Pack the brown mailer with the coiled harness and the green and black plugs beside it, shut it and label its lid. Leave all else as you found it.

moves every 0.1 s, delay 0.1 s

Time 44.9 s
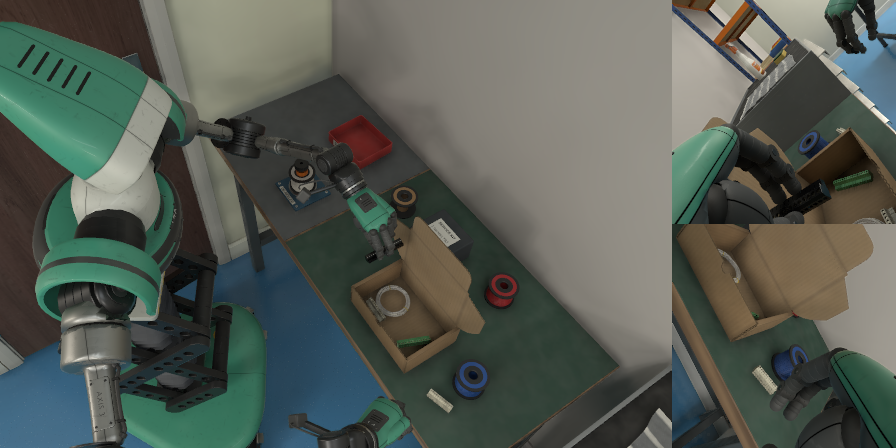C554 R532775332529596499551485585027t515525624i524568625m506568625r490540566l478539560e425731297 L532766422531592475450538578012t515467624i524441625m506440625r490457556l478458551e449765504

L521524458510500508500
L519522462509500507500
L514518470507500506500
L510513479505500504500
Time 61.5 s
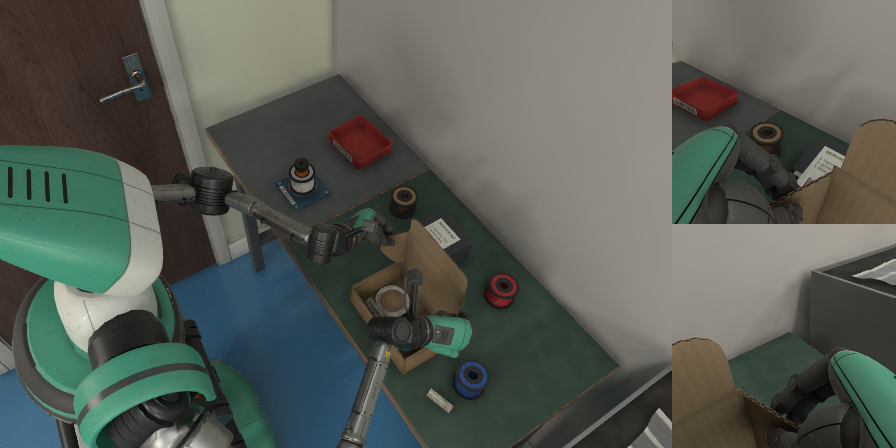C554 R566766387529573562593493464000t515540624i524555626m505551625r490543556l478542551e496748287 L536767433569572502497506400000t516461624i524447626m508449625r490457556l478458551e434756455

R480506513507507492500t500516494m500492496 L501505478505493491500
R482507511507502492500t498517493m500494497 L500506482505497490500t498481493i496514495m499508496
R487505511505499495500t498517493 L501504487503501493500
R491504511
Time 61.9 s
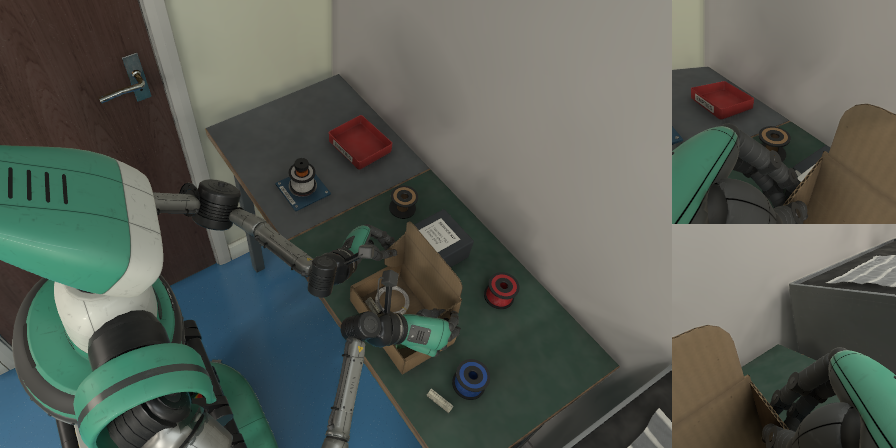C554 R561767388545563563587486452000t520541624i525559627m505551625r490543556l478542551e494753289 L536769427576563516510513401000t521460624i525442627m507449625r490457556l478458551e438758447

L504501493t496481492i496518493
hold
R493504509 L504501493
R489507505503497497500 L500504491502505496500
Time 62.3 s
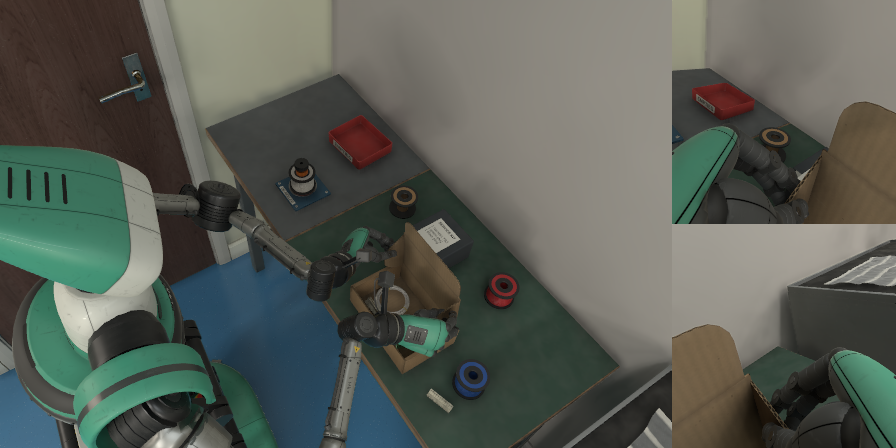C554 R561767388546562563586486451000t520541623i525560627m505551625r490543556l478542551e493754289 L536769427577562517511514402000t522460624i525442627m508449625r490457556l478458551e438758447

R484510501506499492500 L495508489504505491500
R480514498507499490500 L490512488505504489500
R480517497507499491500 L489515488505504489500e490509504
R480519496506499492500 L488517489504504491500
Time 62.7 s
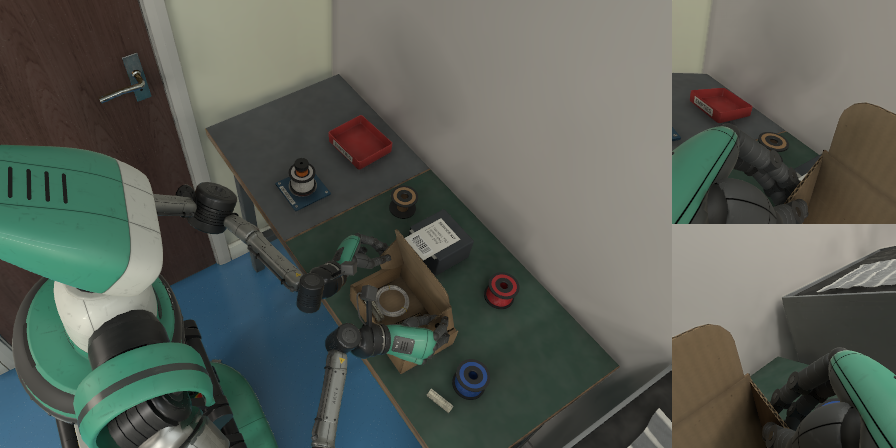C554 R557770385555551566582480447000t520542623i525560627m505552625r490543556l478542551e490757285 L532772425583551521513519403000t521460624i526442627m508448625r490457556l478458551e435761448

R480520496504499494500 L488517490503504493500e487513500
R481520496502499497500 L488518492502504496500e483517498
R481519496501499499500 L488517493502505498500e481518497
R482519495499499500500 L488517495501505500500t499480492i495516495e480518498
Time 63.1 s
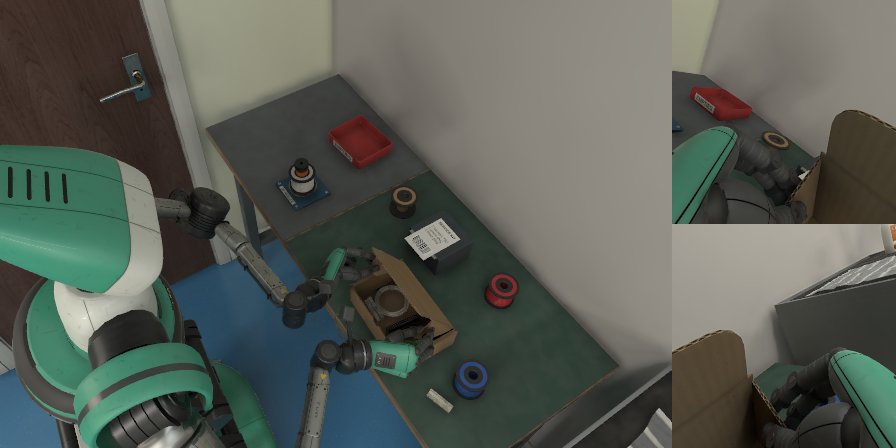C554 R551777382561541568579477443000t520541624i526560627m505551625r490543556l478542551e484760281 L526779423588542521513523403000t520461624i526443627m508449625r490457556l478458551e430767448

R482519495498500502500 L488517496499505502500e479517499
R484518496498501503500 L489516497499504503500e480515499
R486515497498501503500t499516493i495483494 L491513498499504503500t501480491i497514494e485509500
R491510499 L494508498
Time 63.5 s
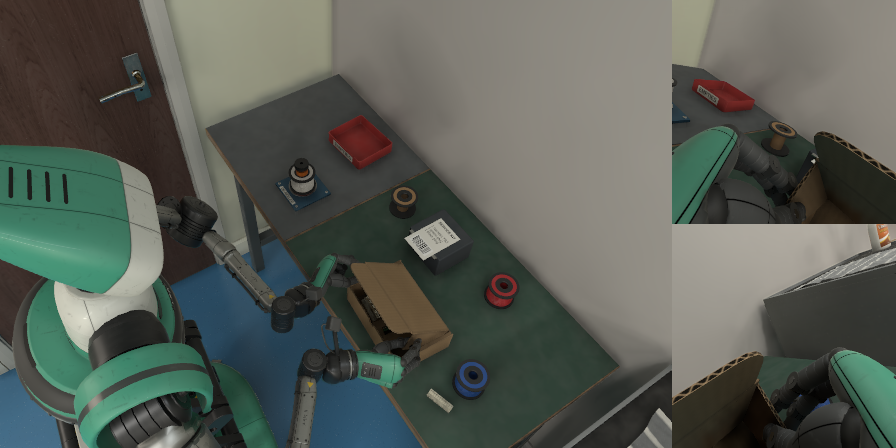C554 R545783378562542566578477442000t519541624i526559627m505551625r490543556l478542551e481761279 L521785422589542518508522403000t519461625i524445627m508449625r490457556l478458551e421774447

R495506501 L498504498
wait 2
Rt500513495i497488496m500494497 Lt502481492i497512496
Rt500504498i499496499m500498499 Lt502483494i497511497m498507496
Rt500499500i500501500m500501500 Lt502485494i497510496
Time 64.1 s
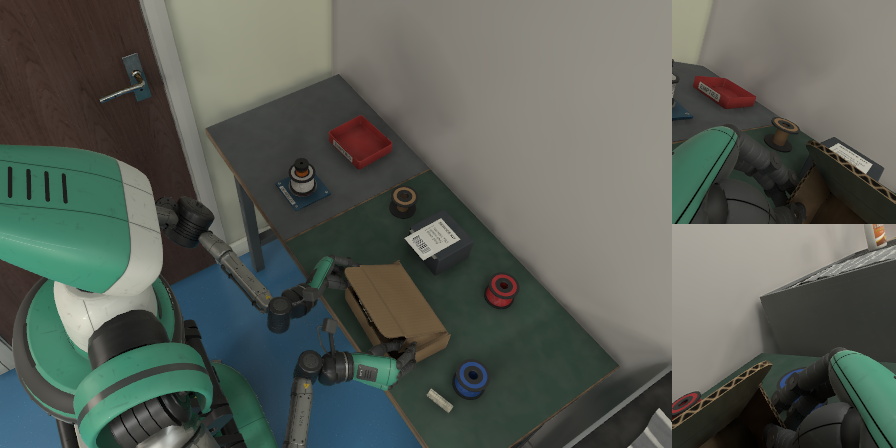C554 R544784378562543566578477441000t519541624i525559627m505551625r490543556l478542551e480761278 L520786422589543517507522403000t519461624i525445627m508449625r490457556l478458551e419775447

Rt500499500i500501500m500502500 Lt502486495i497510497m498506497
Rt499498500i500501499m500502500 Lt502487495m498505497
Rt499497500i499501499m500502500 Li498509497
Rt499494500i499504499m500507500r500499501l500499501 Lt501488496m499504498
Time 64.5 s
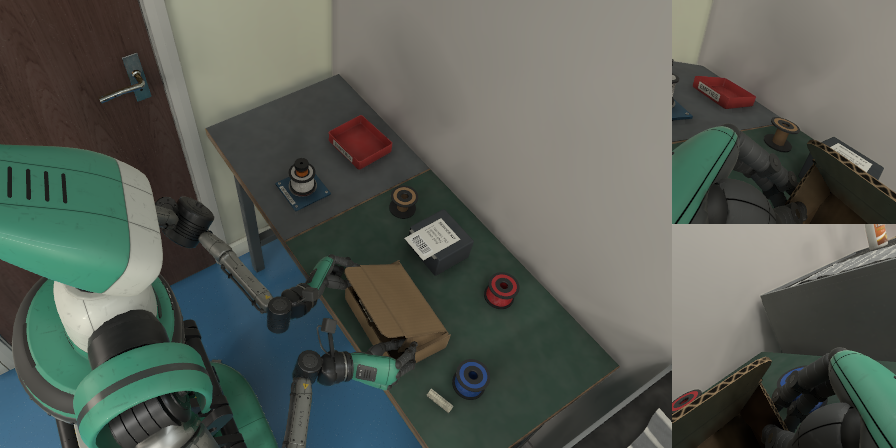C554 R543785378561543566578477442003t520539624i526562627m505553625r490543556l478542551e480761278 L520786421589543516507522403000t520461624i524444627m506450625r490457556l478458551e419775447

Rt498489501i498507499m500515500r500500503l500499504 Lm500503499
Rt497491501i499506498m501516500r500498506l500499503 Lm500502499
Ri499502499m501509500r500499504l501498504 Lt501489496
Rt498497500i500499500m501501500l501498503
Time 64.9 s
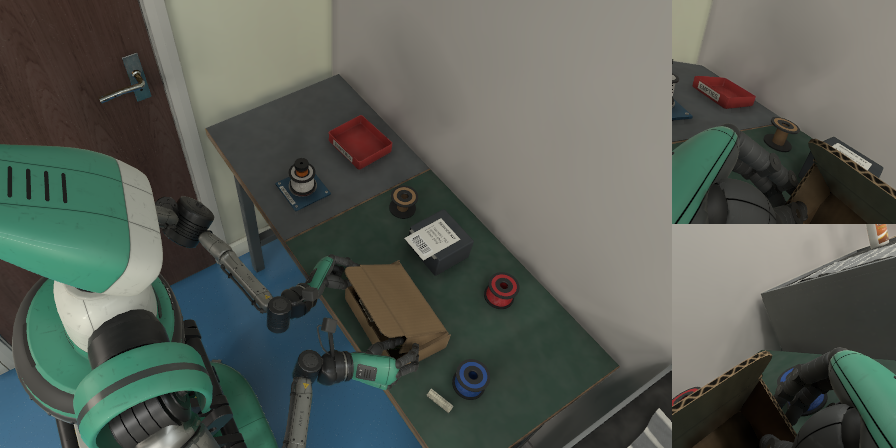C554 R543785379561544566579478442022t518530624i524568626m505566625r490542559l478540554e480761278 L520786421589543516507522403000t520461624i524444627m506451624r490457556l478458551e419775447

Ri500498500r500498503l501499503
Rt499499500i500498500m500498500r500498503
Rr500499503l500500502
Rm500499500
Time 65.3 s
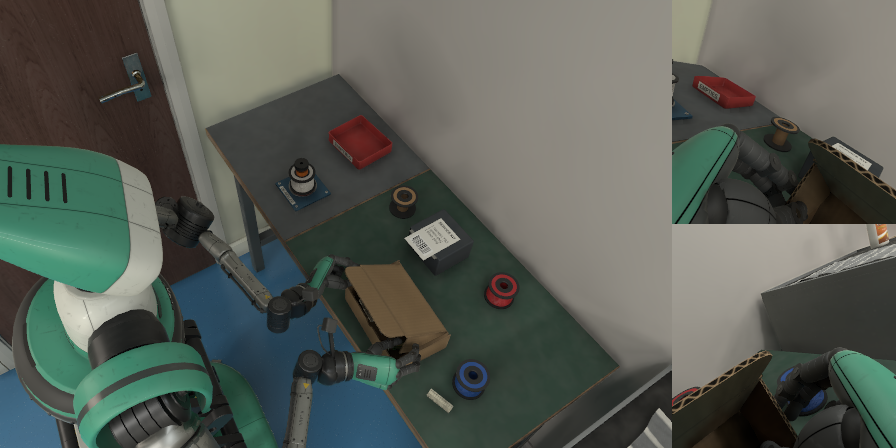C554 R543785379561544566579478442025t516527624i524567625m506567625r490540564l479539558e480761278 L520786421589543516507522403000t520461624i525444627m505450624r490457556l478458551e419775447

Rr500501501l500500502
Rr500501501
hold
R499500499
R494498494
R489497487 Lt500489496m501501500
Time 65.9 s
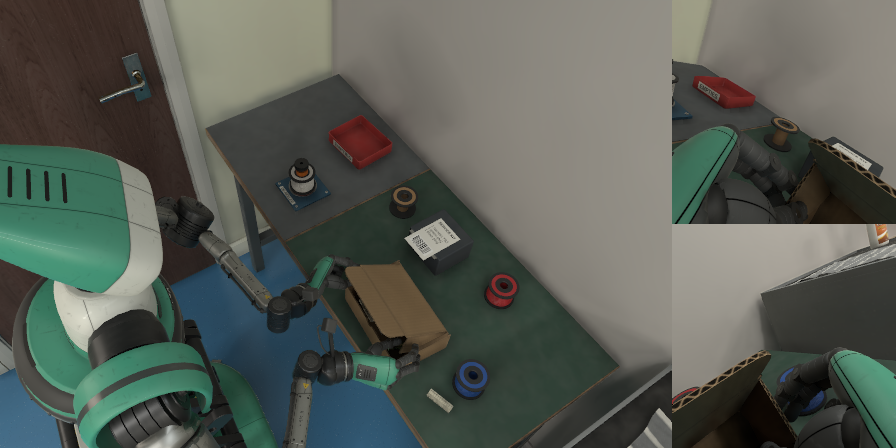C554 R543785378561544566579478442025t515527625i524567625m506566625r490540566l478539560e480761278 L520786421589543516507522403000t520461624i525444627m505450624r490457556l478458551e419775447

R487495482
R488494479e498481481
R495493473
R502491468
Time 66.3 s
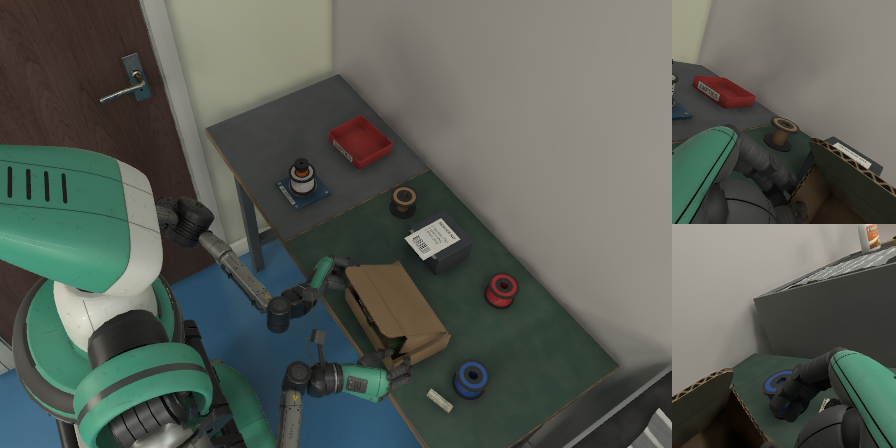C554 R538783370561544566579478442024t515527625i524566625m506566625r490540566l478539560e479756272 L520786421589543516507522403000t520461624i525444627m507450625r490457556l478458551e419775447

R505491471
R504494478
R503497488
R501499496
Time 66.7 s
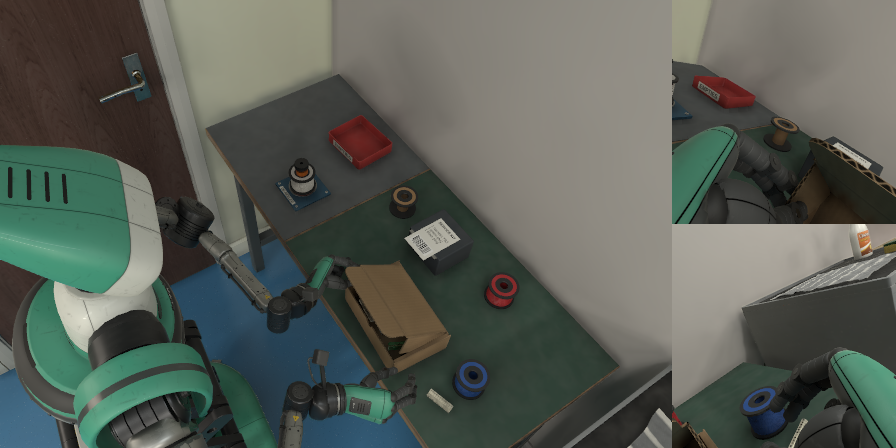C554 R539780359561544566579478442024t515527625i524566625m506566625r490540566l478539560e478743263 L520786421589543516507522403000t520461624i525444627m507450625r490457556l478458551e419775447

hold
hold
R506499502500498503500t500497500i500503500m500503500
R512497504499495505500t500492500i500508500m500509500
R519495507497492508500t500487500i500513500m500514500
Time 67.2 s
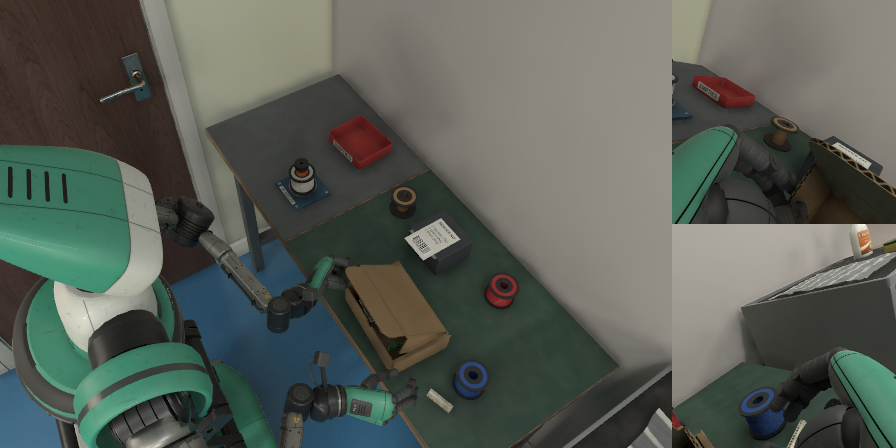C554 R540780359559545566580479443025t515527625i524567625m506567625r490540566l478539560e478741262 L520786421589543516507522403000t521461624i525444627m507450625r490457556l478458551e419775447

R523494509497490511500t500483500i500517500m500517500
R526493511497488513500t500484500i500515500m500515500
R528492511496487513500i500510500
R528492512496487514500
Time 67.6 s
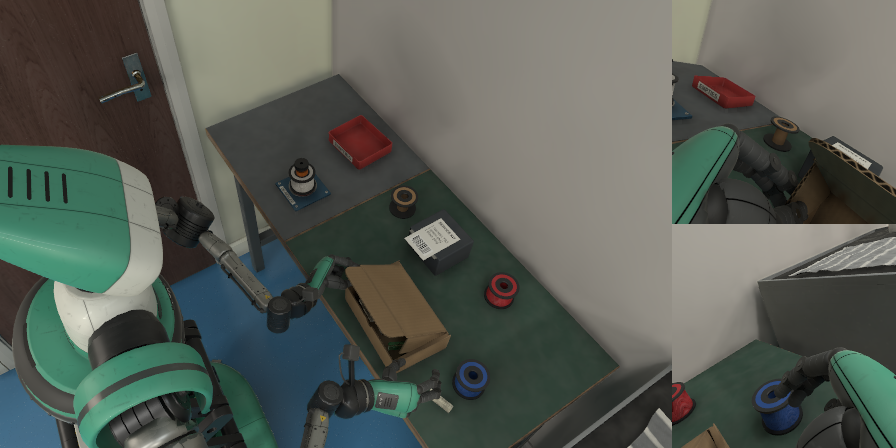C554 R548778364542556572589488456060t515510625i524585626m506585625r490540566l478539560e480736262 L520786421589543516507522403000t520461624i525444627m507450625r490457556l478458551e419775447

R527493513496487514500
R525493515497487514500
R523495516497487514500e519503518
R519497518496486514500
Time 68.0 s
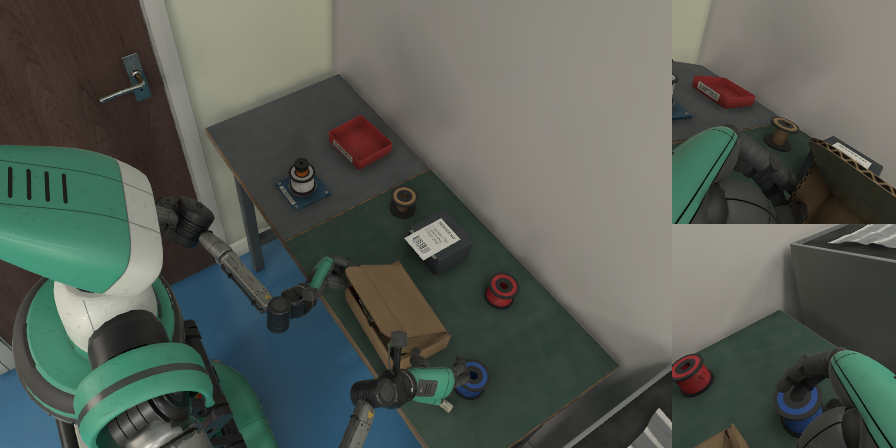C554 R559775370516566574597504475070t515504625i524589625m506589625r490540566l478539560e485736266 L520786421589543516507522403000t520461624i525444627m507450625r490457556l478458551e419775447

R516498519496486513500
R512501522496486513500
R508503523496487514500
R504504525496487514500
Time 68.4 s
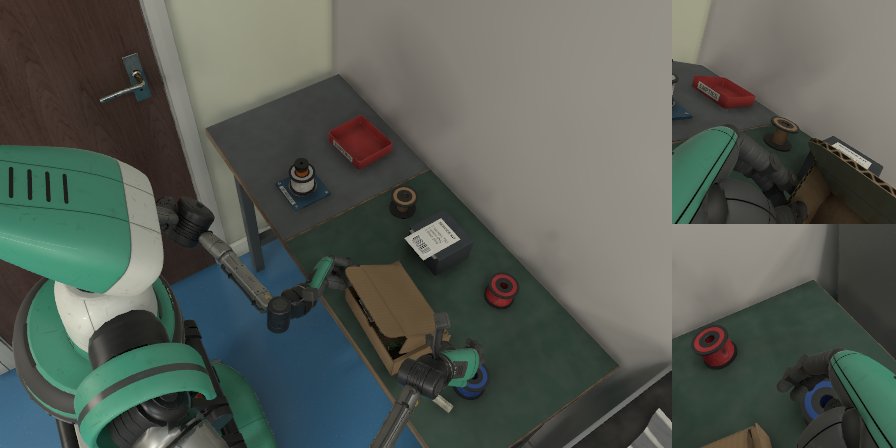C554 R565774378489570570597522494070t515504625i524589625m506589625r490540566l478539560e494739277 L520786421589543516507522403000t520461624i525444627m507450625r490457556l478458551e419775447

R502505527497486513500
R499507529497486513500
R496508530496487513500
R494509530496487513500
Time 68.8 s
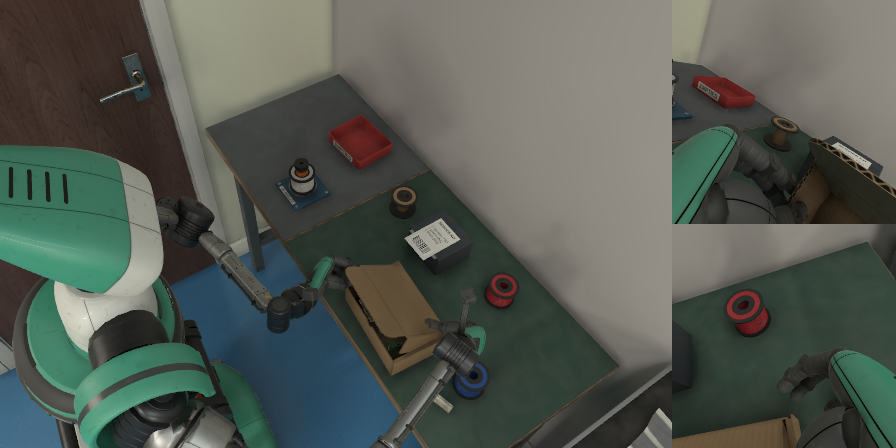C554 R565777390461569561591541512070t515504625i524589625m506589625r490540566l478539560e502742294 L520786421589543516507522403000t520461624i525444627m507450625r490457556l478458551e419775447

R494509531496487513500
R494509530496487513500
R493509529496488512500
R489510525497491509500
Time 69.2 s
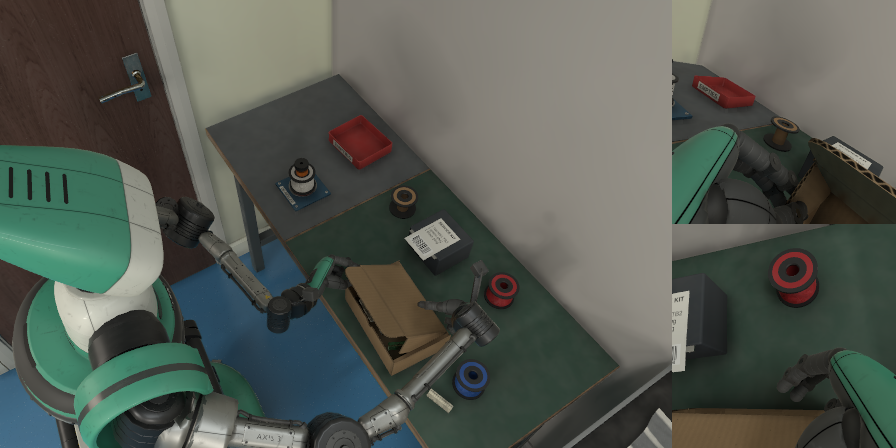C554 R561780402437563546577558526070t515504625i524589625m506589625r490540566l478539560e507741317 L520786421589543516507522403000t520461624i525444627m507450625r490457556l478458551e419775447

R486510521498494506500
R485509515499497503500
R486508510499500502500
R492505505
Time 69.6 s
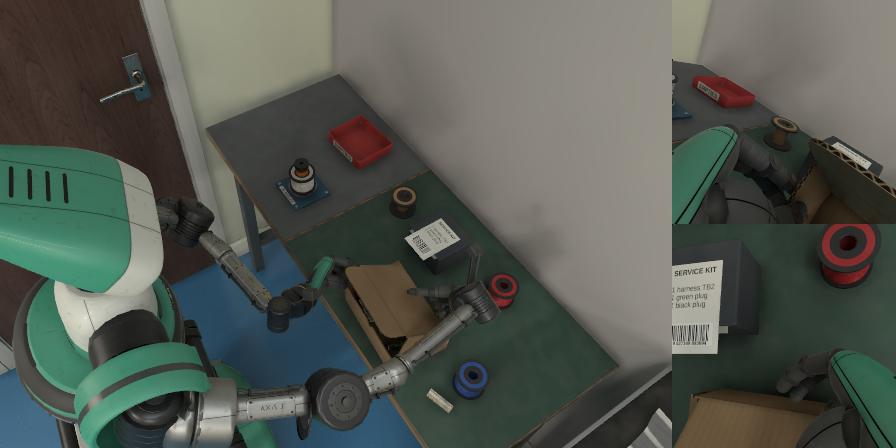C554 R555784411427557537568566531070t515504625i524589625m506589625r490540566l478539560e506739332 L520786421589543516507522403000t520461624i525444627m507450625r490457556l478458551e419775447

R498501501500500500500
R500500500
hold
Lt500491497i498507497
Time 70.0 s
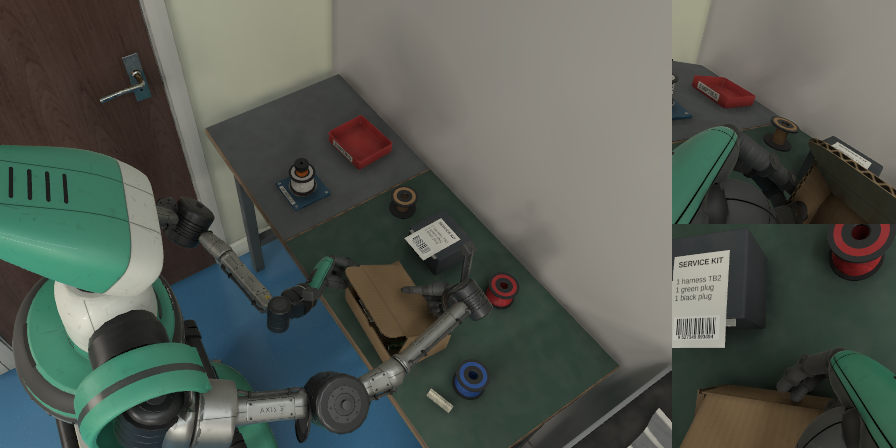C554 R552785413427557537568567531070t515504625i524589625m506589625r490540566l478539560e506741331 L520786421589543516507522403000t520461624i525444627m507450625r490457556l478458551e419775447

R498501499501501498500 Lt500497499i499503499m500501500
R496501498501501496500 Lt500501500i500499500m500499500
R495501497502501495500e500505480 Lt500501500i500499500m500498500
R495501497502500496500e500503482 Lt500502500i500498500m500498500
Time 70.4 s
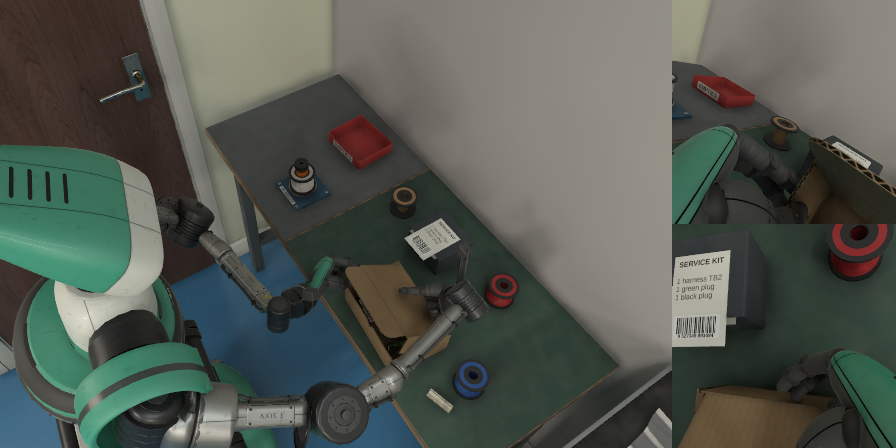C554 R551785412429559538570564531070t515504625i524589625m506590625r490540566l478539560e506742327 L520786421589544516506522403001t521462625i525443627m507449625r490457556l478458551e419775447

R496501498 Lt500503500i500498500m500497500
Rt498500500 Lt499506500i500493500m500493500r500501501l500501501
Rt497500500 Lt497511500i500490498m500487500r500500503l500502504
Rt497500499m500498500 L498499500t496509500i499490498r500501504l500501503
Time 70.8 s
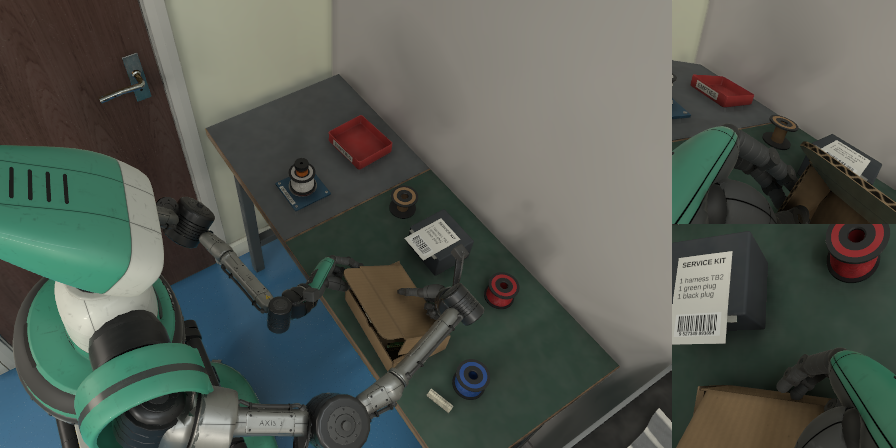C554 R551785412431560540572562532070t517504625i524589625m506590625r490540566l478539560e506743323 L521787421589544515506522403010t520466625i524438627m507444625r490458557l478459552e419775447

Rt496500499 L491498499t496505500i499496499m500492501r500501503l501502503e492505499
L484497498t497501500i499500500r500503504l501501504e484509498
Rt496500500m500498501 L479496499i500502500r500502504l501501504e482509501
Rt496500500 L476495501e479508503
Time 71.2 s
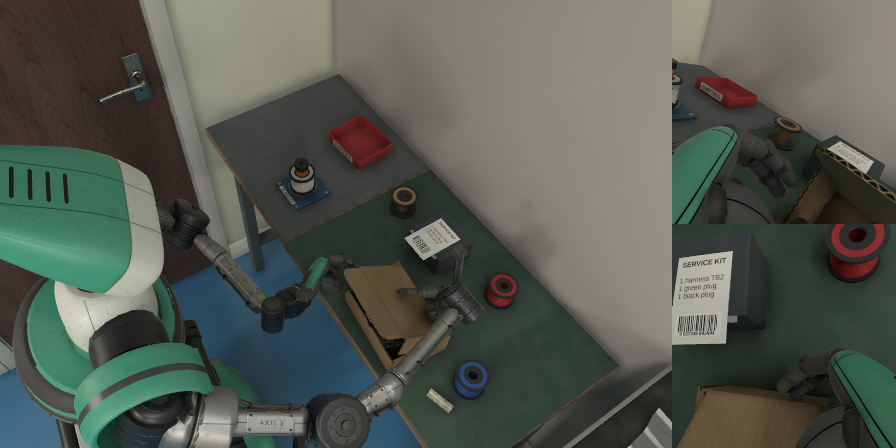C554 R551785412431560540572562532071t516504624i524589625m507590625r490540566l478539560e506743323 L516786420588544515506522403025t516473625i523432626m507434626r490460562l478461557e416777447

L475493510r500500502e474507507
Rt496501500 L474491518501501500500r500500502l500500501
Rt496501500m499498500 L472493513503504503500
R498501500500500499500 L472497503506508507500
